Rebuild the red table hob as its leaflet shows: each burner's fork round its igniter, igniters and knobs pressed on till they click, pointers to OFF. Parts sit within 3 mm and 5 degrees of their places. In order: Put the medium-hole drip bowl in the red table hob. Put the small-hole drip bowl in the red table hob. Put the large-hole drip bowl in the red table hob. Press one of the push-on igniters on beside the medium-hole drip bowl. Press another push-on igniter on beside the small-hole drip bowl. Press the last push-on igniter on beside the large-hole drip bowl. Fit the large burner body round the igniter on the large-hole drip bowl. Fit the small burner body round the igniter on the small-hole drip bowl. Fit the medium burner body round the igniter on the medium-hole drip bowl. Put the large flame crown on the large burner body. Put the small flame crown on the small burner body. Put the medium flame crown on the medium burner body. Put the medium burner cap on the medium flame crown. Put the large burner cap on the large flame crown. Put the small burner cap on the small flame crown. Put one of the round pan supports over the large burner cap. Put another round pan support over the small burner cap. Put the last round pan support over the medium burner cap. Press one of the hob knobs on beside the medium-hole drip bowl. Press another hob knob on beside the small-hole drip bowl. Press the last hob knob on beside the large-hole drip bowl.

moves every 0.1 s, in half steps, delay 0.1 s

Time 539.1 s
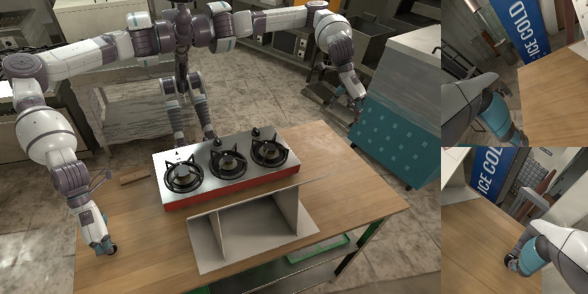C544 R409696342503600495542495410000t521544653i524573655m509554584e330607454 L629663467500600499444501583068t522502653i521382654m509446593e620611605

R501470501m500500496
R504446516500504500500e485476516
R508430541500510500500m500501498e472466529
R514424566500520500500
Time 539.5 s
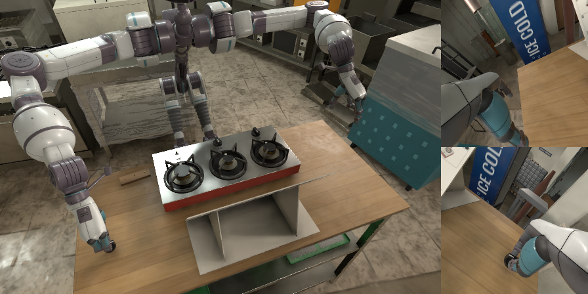C544 R409689344503600495540494409000t521544653i524573655m509555579e327603457 L629663467500600500444501583068t522502653i521382654m509446593e620611605

R521430584500530500500
R527442597501538501500
R531452602503542500500
R536460603503544500500e494478511
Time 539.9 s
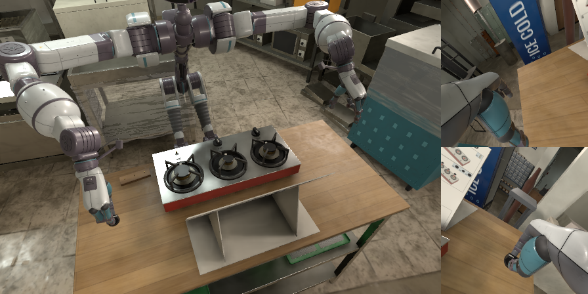C544 R414675362502600494518494402000t521544653i524573655m509555579e320599465 L629662467500600499444501583068t522502653i521382654m509446593e620611605

R540466605501544501500
R541468606501546501500
R544472606504548502500
R548478605504550502500e554460461
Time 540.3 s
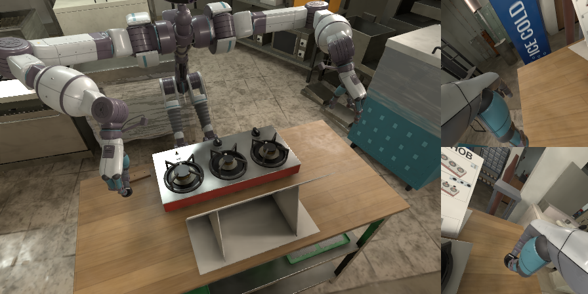C544 R421667384501600493485493401000t521544653i524573655m509555579e322595463 L629663467500600499444501583068t522502653i521382654m509446593e620611605

R554484605503552503500e571452450
R557486603503554503500e589452443
R560490603506558503500e607458436
R565494600506560503500e622460434
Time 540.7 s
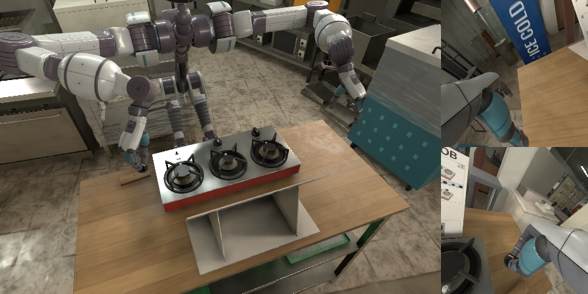C544 R432663406499600494449494414000t521544653i524573655m509555579e338586453 L629663467501600500444501583068t522502653i521382654m509446593e620610605

R571502598506564503500e640454436
R574512589504566502500e652444447
R575522578503568503500e657440458
R561534560504558504500e633468467
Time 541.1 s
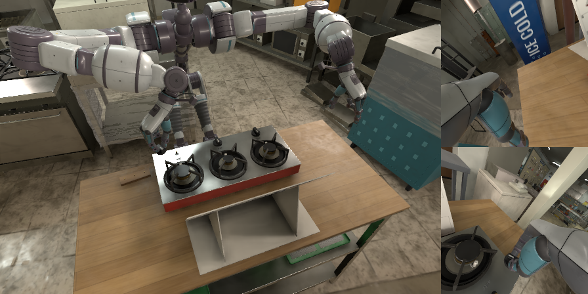C544 R446664425498600495416495446000t521544653i524573655m509555579e367575442 L629663467501600500444501583068t522502653i521382654m509446593e620611605

R542542537504540502500e589500475
R522540518504524502500
R507522505t502509497
hold
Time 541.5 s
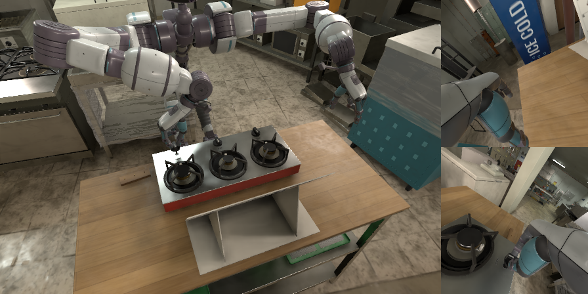C544 R454672432495600497405494469000t521544653i524573655m509555579e380576439 L629663467500600500444501583068t522502653i521382654m509446593e620611605

R501500501501500499500
hold
R501502501
R501506501497500500500
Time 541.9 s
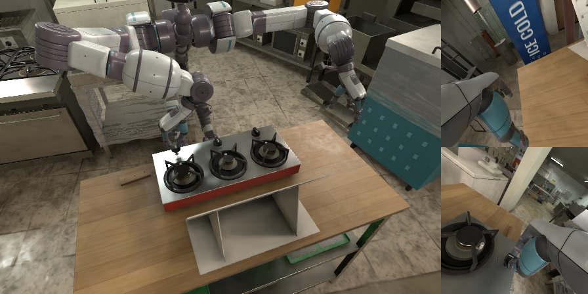C544 R454672433495600498405495469000t522544653i524573655m509555579e380576438 L629663467500600499444501583068t522502653i521382654m509446593e620611605

R501508501
R500510500497502500500
R500512500
R500516500
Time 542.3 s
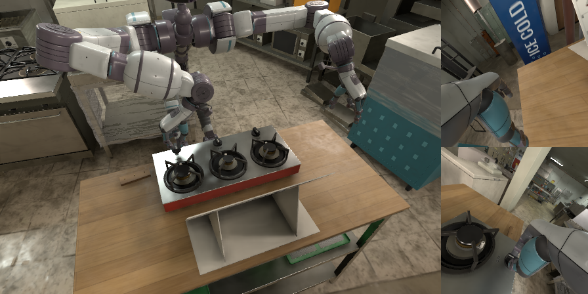C544 R454674433495600496405494470000t522544653i524573655m509555579e381577438 L629663467500600499444501583068t522502653i521382654m509446593e620611605

R500514500
R500510500
hold
hold
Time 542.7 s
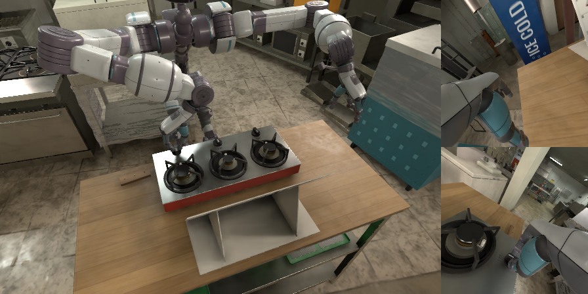C544 R454676433495600496405494471000t522544653i524573655m509555579e381579437 L629663467500600499444501583068t522502653i521382654m509446593e620611605

hold
R501504501501498501500
R501512501500498503500
R501516501
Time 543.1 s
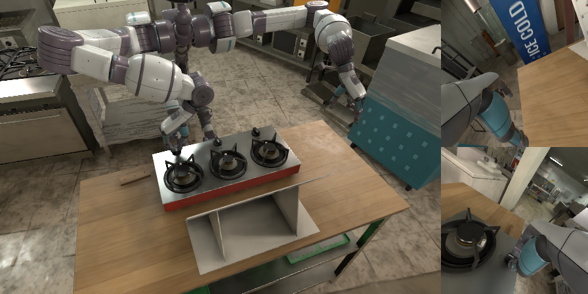C544 R454677433495600496405494470000t522545653i524573655m509555579e382579437 L629662467500600499444501583068t522502653i521382654m509446593e620611605

R501516501
R501520501
R500526500
R500526500
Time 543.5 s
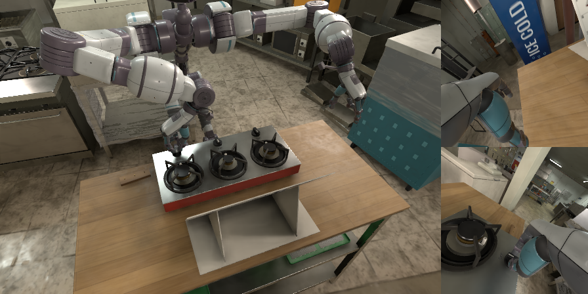C544 R454678433494600495405493470000t522546652i524574655m509555579e383580437 L628662468500600499444501583068t522502653i521382654m509446593e620611605

R500524500
R500516500
R500508500
R499500501
